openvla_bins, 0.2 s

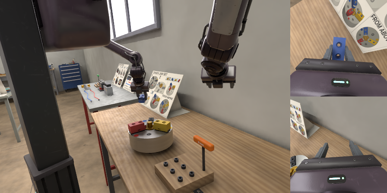R 302 -46 720, 44 32 84, 88 3 -47, 70. L -17 9 1171, 14 72 68, 98 1 -21, 36. Base. Camera 1232, -10 -96 -26

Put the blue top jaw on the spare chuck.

128 128 128 128 128 128 162 135 124 87 128 126 132 0 128 128 128
